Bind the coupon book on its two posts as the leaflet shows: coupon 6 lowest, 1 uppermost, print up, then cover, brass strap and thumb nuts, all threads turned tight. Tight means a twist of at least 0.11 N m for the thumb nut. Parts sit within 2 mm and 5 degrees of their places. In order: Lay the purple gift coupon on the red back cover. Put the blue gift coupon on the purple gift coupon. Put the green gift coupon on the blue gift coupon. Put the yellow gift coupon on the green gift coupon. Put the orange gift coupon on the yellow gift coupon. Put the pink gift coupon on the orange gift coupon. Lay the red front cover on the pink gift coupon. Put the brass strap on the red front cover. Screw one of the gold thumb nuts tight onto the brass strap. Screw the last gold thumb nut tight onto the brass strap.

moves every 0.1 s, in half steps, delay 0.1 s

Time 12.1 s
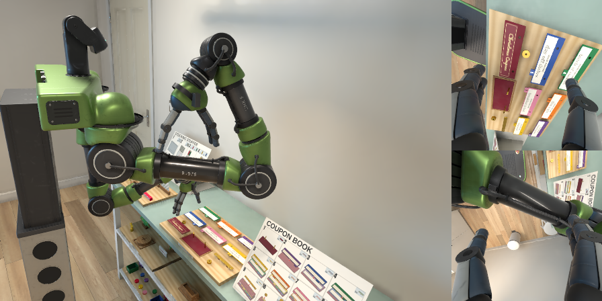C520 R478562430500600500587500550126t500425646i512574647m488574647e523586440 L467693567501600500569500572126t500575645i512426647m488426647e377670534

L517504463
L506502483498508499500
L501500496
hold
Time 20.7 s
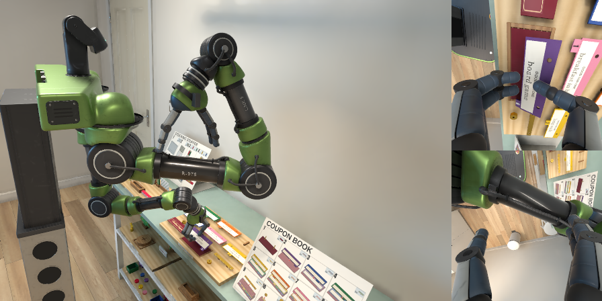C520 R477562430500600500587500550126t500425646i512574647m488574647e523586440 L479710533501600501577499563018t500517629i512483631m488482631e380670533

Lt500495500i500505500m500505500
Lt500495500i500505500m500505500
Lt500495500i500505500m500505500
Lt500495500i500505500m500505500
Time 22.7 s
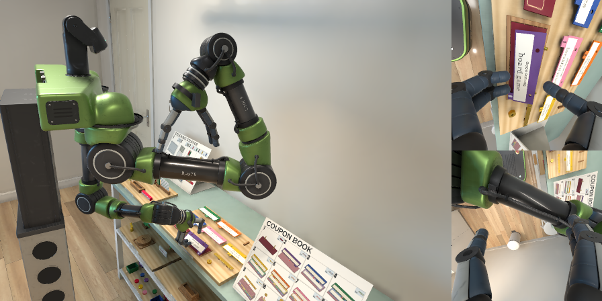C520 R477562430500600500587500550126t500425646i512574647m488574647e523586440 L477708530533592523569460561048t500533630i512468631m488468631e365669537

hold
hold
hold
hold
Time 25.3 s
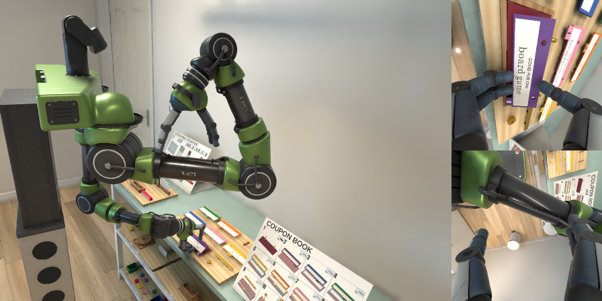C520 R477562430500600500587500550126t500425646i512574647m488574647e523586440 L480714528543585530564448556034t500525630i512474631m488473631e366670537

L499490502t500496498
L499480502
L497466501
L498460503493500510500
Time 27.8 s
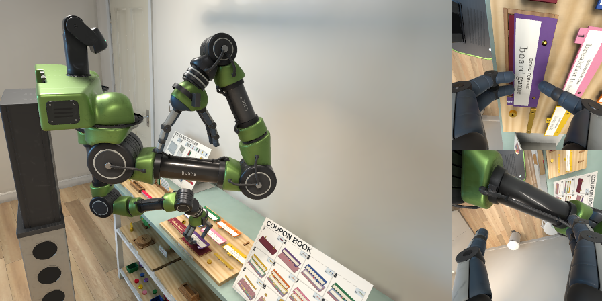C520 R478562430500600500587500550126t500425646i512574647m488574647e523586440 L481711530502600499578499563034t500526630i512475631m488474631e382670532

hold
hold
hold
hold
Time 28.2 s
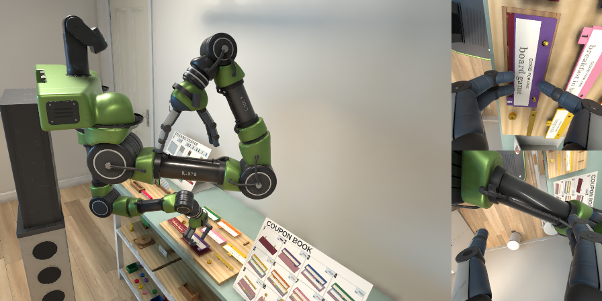C520 R478562430500600500587500550126t500425646i512574647m488574647e523586440 L481713530502600499578499563034t500526630i512475631m488474631e381670532

L497506501
L497512501
L497520501
L497522501
L497520501
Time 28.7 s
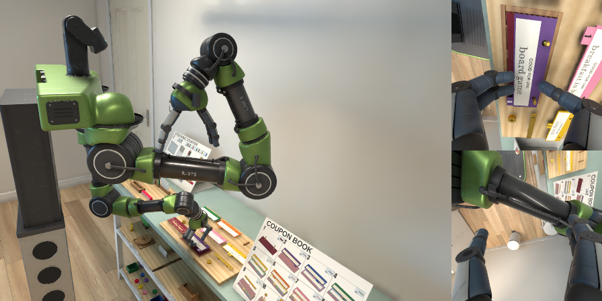C520 R478562430500600500587500550126t500425646i512574647m488574647e523586440 L481715530502600499578499563034t500526630i512475631m488474631e381670533

L497514501
L499508502
hold
hold
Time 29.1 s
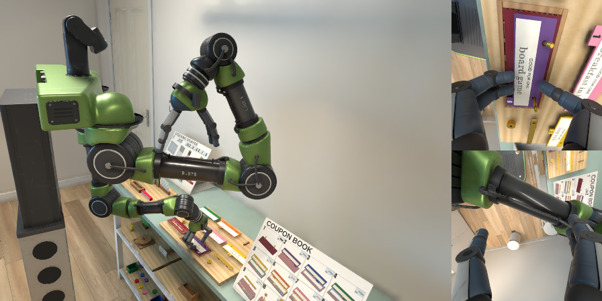C520 R478562430500600500587500550126t500425646i512574647m488574647e523586440 L481718530502600499578499563034t500526630i512475631m488474631e381670533

L497500501
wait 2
Lt500498499i500502499m500502499
L497498501t500500501i500501500m500501500
L497496501t500502500i500498500m500498500
L497490501t500503500i500497500m500497500
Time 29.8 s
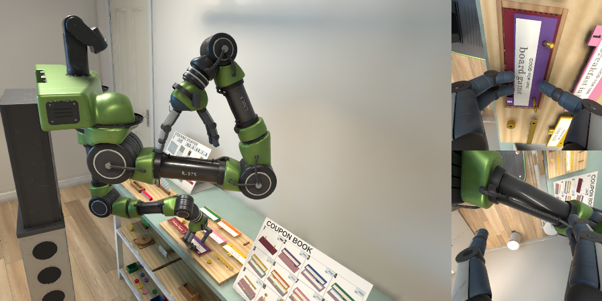C520 R478562430500600500587500550126t500425646i512574647m488574647e523586440 L481718530502600499578499563034t500526630i512475631m488475631e381670533

L497474501t500506500i500494500m500494500
L498456506t500506500i500495500m500494500
L494442534i500496500
L488438571
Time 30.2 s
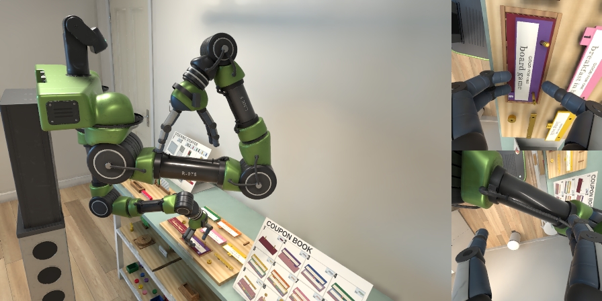C520 R478562430500600500587500550126t500425646i512574647m488574647e523586440 L481713531502600499578499563046t500532630i512469631m488469631e381670533

L480452608
L475472634501500503500
L472492649
L475504653
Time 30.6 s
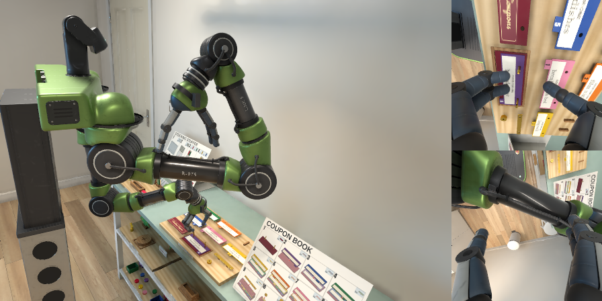C520 R477562430500600500587500550126t500425646i512574647m488574647e523586440 L478706549501600499578500563048t500533630i512468631m488467631e380670534

L475514646502500501500
L477522631m500501500
L481530600
L487532568502500501500
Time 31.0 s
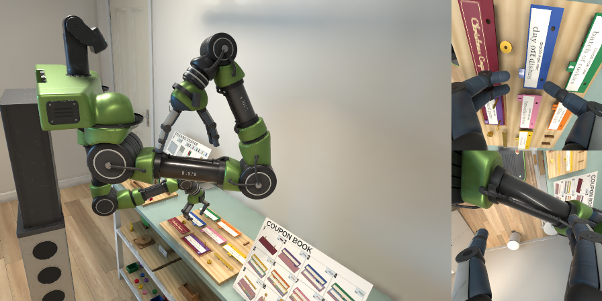C520 R478562430500600500587500550126t500425646i512574647m488574647e523586440 L475709573500600499578501563048t500533630i512468631m488468631e380670535

L492524535
hold
hold
L497500501
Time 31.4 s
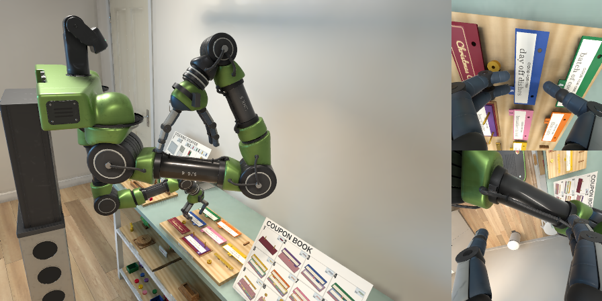C520 R477562430500600500587500550126t500425646i512574647m488574647e523586440 L474712579500600499578501563048t500533630i512468631m488468631e381670536

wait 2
L499506502501502498500
L499514502
L499520502
L497520501
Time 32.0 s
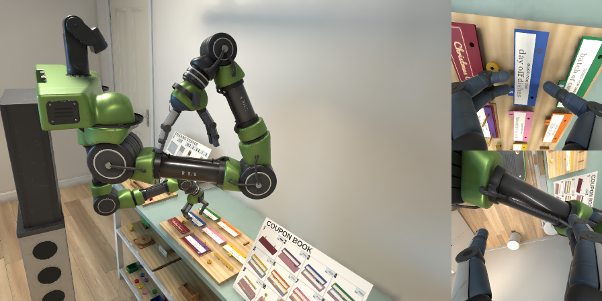C520 R477562430500600500587500550126t500425646i512574647m488574647e523586440 L474713579500600500578500562048t500533630i512468631m488468631e380670536

L498516499
L498510499
L498506499
L497502501
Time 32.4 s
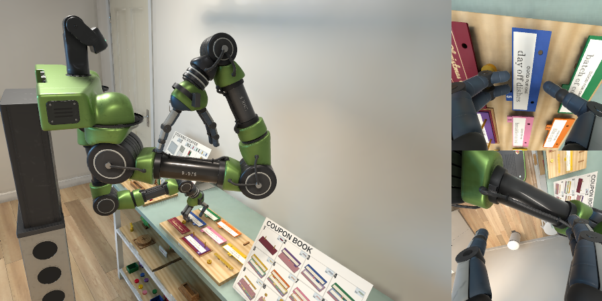C520 R477562430500600500587500550126t500425646i512574647m488574647e523586440 L474716579500600500578500562048t500533630i512468631m488468631e380670536

hold
hold
Lt500495500i500505500m500504500
hold
Lt500495500i500505500
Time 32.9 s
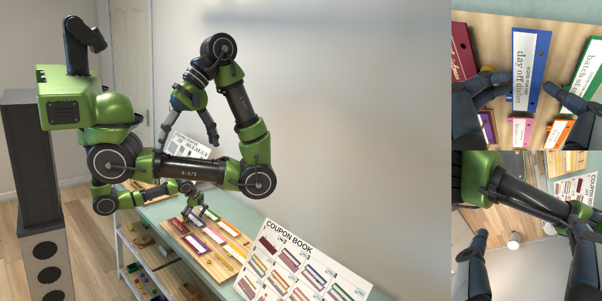C520 R477562430500600500587500550126t500425646i512574647m488574647e523586440 L474717579500600500578500562046t500532630i512469631m488469631e380670536

Lt500495500i500505500m500506500
Lt500495500i500505500
Lt500495500i500500499m500503500
L497502501502500501500t500495500i500499499m500500499
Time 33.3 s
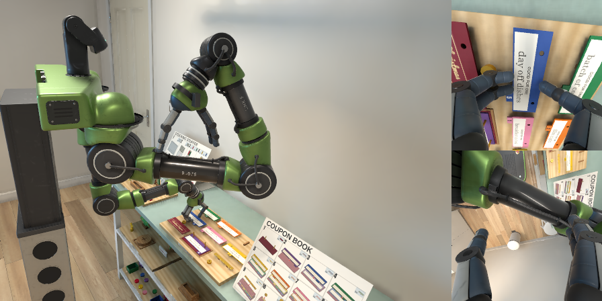C520 R477562430500600500587500550126t500425646i512574647m488574647e523586440 L474717579501600500578500562035t500526630i512474631m488474631e380670536

Lt500498499i500502499m500503499
Lt500497498i500505499m500505498
Lt500496498i500506499m500506498
L498498499t500496498
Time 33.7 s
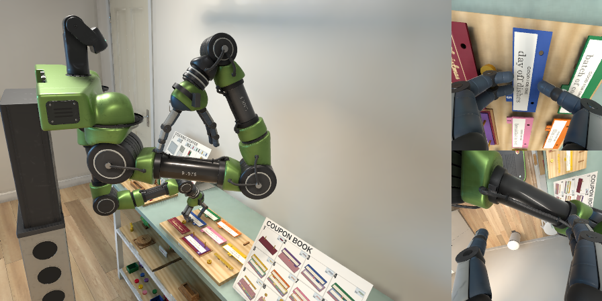C520 R478562430500600500587500550126t500425646i512574647m488574647e523586440 L474717579500600501578499562034t500525630i512474631m488474631e380670536

L498492499i500505499
L499480497
L499464494
L501452472
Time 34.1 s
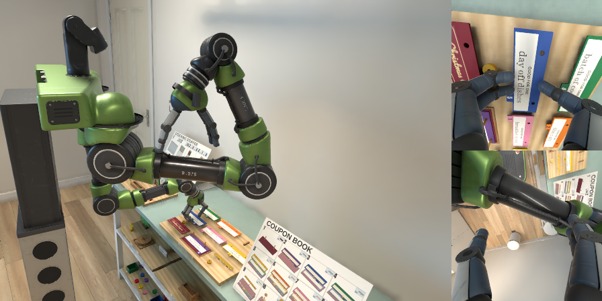C520 R478562431500600500587500550126t500425646i512574647m488574647e523586440 L474716579500600501578500562034t500526630i512475631m488475631e380670536

L505448441
L509454406
L511468381
L513482366499498497500
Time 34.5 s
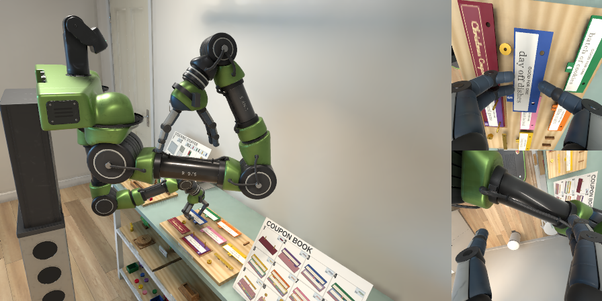C520 R477561430500600500587500550126t500425646i512574647m488574647e523586440 L475707568500600501578499562034t500526630i512475631m488475631e380670535

L515492359
L516500362
L512508374
L509514398
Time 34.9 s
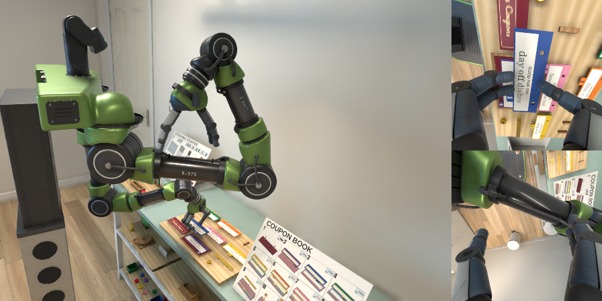C520 R477562430500600500587500550126t500425646i512574647m488574647e523586440 L478706545501600501578498563034t500526630i512475631m488475631e379670534

L506520428
L502520456
hold
hold
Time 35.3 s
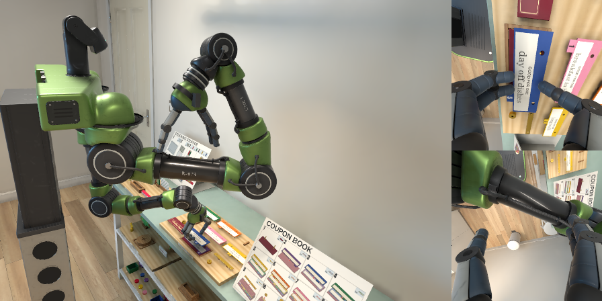C520 R478562430500600500587500550126t500425646i512574647m488574647e523586440 L479709533501600501578498563034t500526630i512475631m488475631e380670533

hold
hold
L498500503502500501500
L498502503503500502500
L499504502
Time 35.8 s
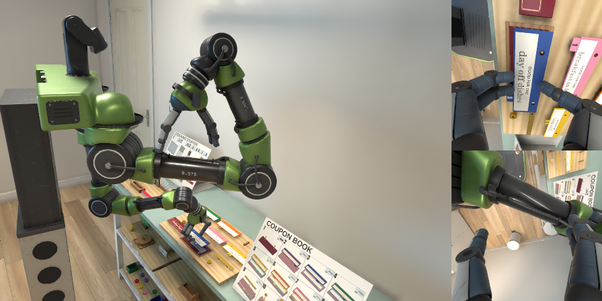C520 R478562430500600500587500550126t500425646i512574647m488574647e523586440 L479710533501600501578499563034t500526630i512475631m488475631e380670533

L497506501
L497510501
L497512501
L497512501
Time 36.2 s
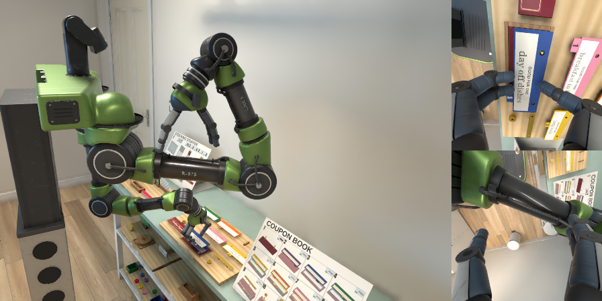C520 R478562430500600500587500550126t500425646i512574647m488574647e523586440 L479711533500600502578499563034t500526630i512475631m488475631e381670533

L497512501
hold
hold
hold
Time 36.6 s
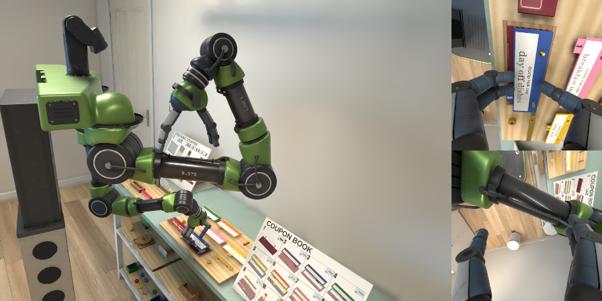C520 R478562430500600500587500550126t500425646i512574647m488574647e523586440 L479713533500600502578499563034t500526630i512475631m488475631e381670533

hold
L497504501
L497510501
L497516501
L497520501
L497518501
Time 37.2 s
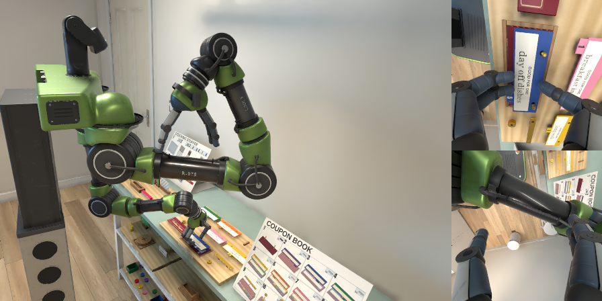C520 R478562430500600500587500550126t500425646i512574647m488574647e523586440 L479714533500600502578499563034t500526630i512475631m488475631e380670533

L499514502
hold
hold
hold
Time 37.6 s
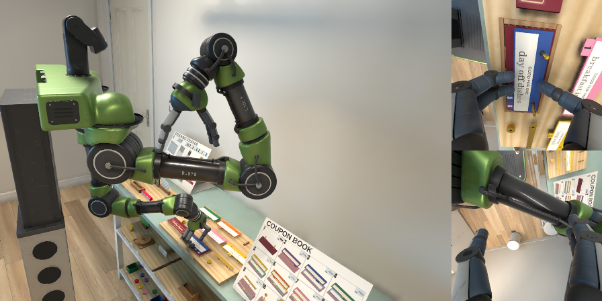C520 R478562430500600500587500550126t500425646i512574647m488574647e523586440 L479717533500600502578499563034t500526630i512475631m488475631e380670533

Lt500496498i500503499m500503499
L498498499t500499500i500501500m500501500
L498494499t500501500i500499500m500499500
L497490501t500502500i500498500m500498500
L497472501t500504500i500496500m500496500
L497456508t500507500i500494500m500494500
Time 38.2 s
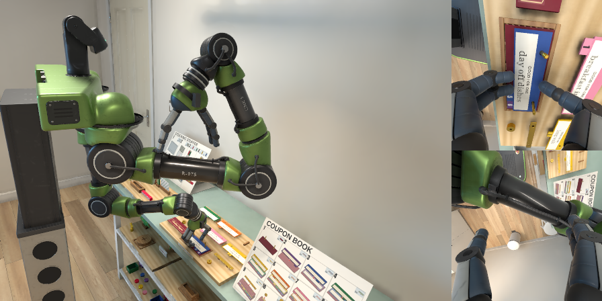C520 R478562430500600500587500550126t500425646i512574647m488574647e523586440 L479716533500600502578499563036t500527630i512473631m488474631e380670533

L503444540
L509444578
L515458617t500501500
L518474641498500499500
